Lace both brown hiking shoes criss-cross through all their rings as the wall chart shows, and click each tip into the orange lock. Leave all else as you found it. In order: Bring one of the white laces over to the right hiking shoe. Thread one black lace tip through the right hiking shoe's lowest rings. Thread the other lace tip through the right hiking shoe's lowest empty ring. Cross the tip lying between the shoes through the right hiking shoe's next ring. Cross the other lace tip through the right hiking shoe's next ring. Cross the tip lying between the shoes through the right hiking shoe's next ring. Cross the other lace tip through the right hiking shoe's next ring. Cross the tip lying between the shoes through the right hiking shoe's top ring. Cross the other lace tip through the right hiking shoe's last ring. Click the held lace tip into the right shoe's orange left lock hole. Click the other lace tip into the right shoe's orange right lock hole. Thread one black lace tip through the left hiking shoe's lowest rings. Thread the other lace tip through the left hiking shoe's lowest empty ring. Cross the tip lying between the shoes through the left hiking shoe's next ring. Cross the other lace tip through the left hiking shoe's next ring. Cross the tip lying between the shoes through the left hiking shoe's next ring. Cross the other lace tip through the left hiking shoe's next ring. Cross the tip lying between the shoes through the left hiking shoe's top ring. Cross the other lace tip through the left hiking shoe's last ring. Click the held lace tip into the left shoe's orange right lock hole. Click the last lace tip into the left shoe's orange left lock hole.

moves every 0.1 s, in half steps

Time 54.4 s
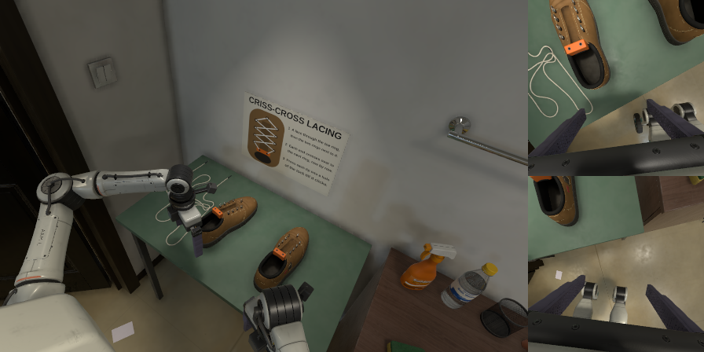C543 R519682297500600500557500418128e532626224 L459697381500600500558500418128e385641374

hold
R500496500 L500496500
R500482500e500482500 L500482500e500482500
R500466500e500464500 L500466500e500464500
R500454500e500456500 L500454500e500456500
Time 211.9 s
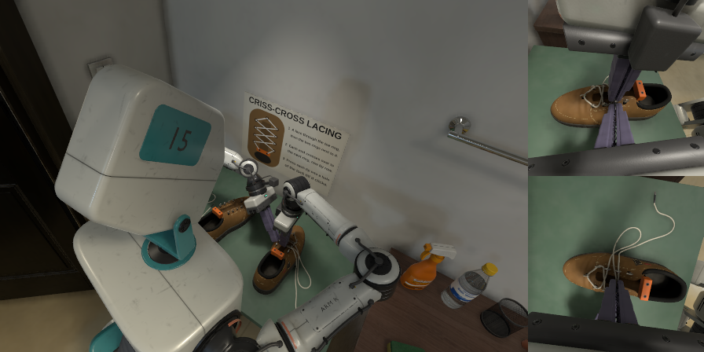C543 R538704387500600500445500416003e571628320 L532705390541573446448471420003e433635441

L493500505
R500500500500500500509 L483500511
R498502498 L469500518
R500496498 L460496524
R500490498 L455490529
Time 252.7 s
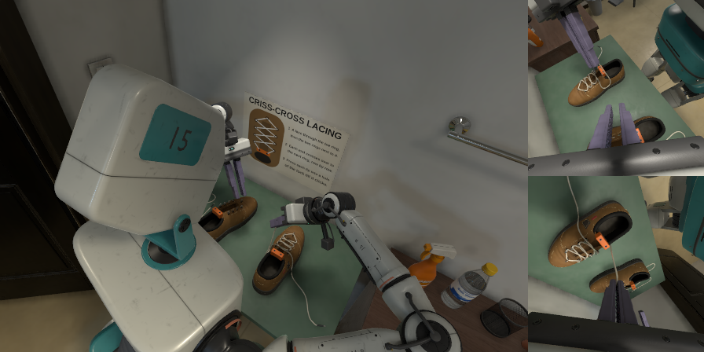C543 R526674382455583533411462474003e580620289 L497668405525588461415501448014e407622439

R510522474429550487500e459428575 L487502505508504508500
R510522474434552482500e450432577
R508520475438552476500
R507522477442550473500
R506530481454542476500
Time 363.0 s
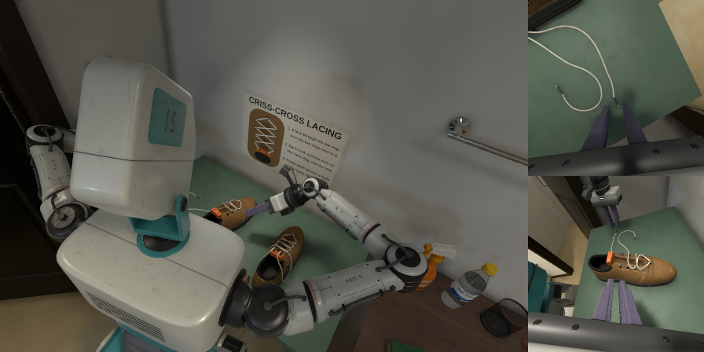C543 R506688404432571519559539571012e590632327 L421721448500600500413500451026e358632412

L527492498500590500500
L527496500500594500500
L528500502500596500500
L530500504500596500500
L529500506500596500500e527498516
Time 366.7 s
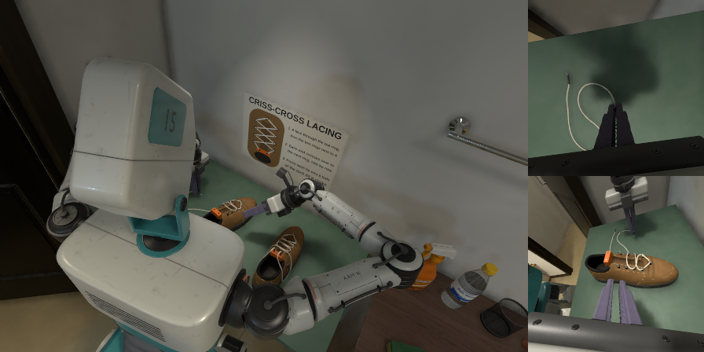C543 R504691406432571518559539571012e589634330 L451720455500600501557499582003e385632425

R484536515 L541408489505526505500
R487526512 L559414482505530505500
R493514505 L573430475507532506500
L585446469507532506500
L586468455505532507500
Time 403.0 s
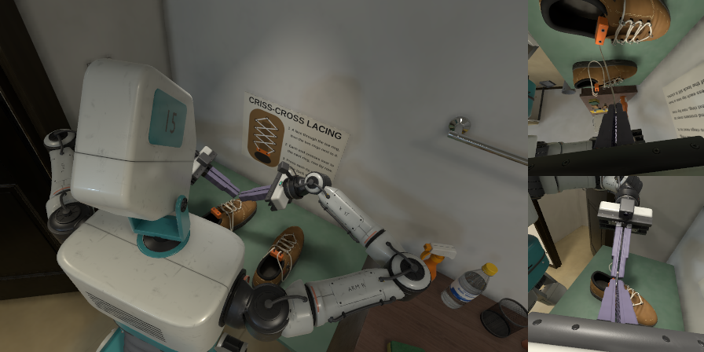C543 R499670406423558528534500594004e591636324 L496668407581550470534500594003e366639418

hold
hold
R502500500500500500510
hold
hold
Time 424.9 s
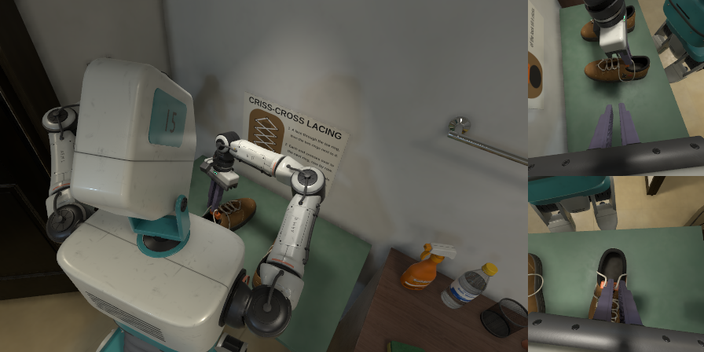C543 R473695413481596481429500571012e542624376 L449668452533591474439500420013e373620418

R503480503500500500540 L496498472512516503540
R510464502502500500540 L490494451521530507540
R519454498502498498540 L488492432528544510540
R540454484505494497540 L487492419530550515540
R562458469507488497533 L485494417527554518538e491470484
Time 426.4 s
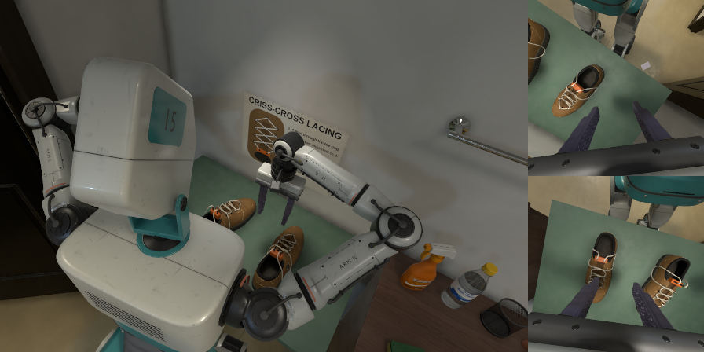C543 R524669387496600498411497545070e582612335 L443665418500600500401500486070e369611412

R561480466504488493500
R539488480501492494500
R518494492
hold
R500500500500500500500
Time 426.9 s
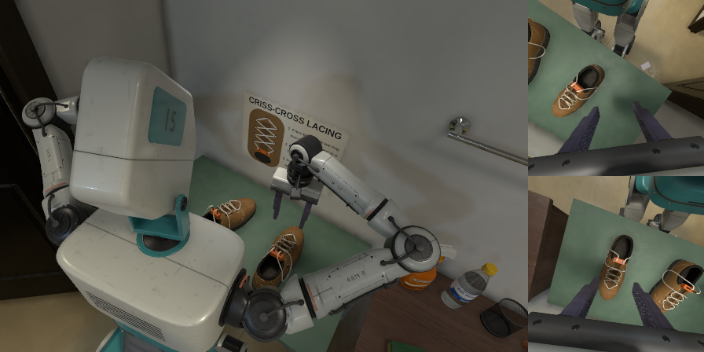C543 R536665380500600500407500538070e586613326 L443665418500600500401500486070e369611412

L500500500500502500500
hold
hold
hold
hold
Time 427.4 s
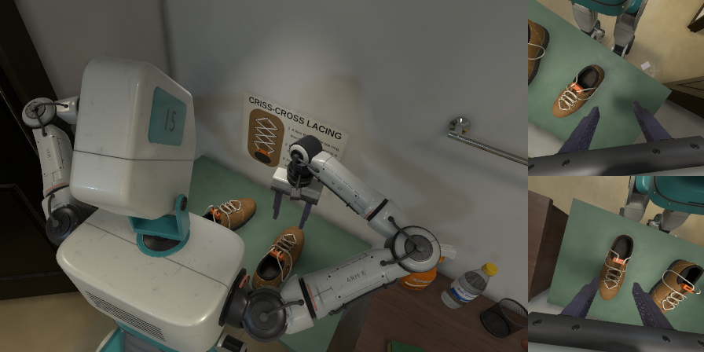C543 R535665380500600500407500538070e586613326 L443665418500600500401500487070e369611412

hold
hold
hold
hold
hold
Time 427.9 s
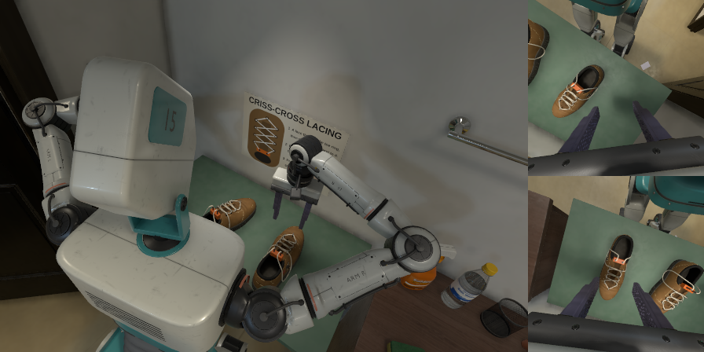C543 R535665380500600500407500538070e586613326 L443665418500600500401500487070e369611412

done
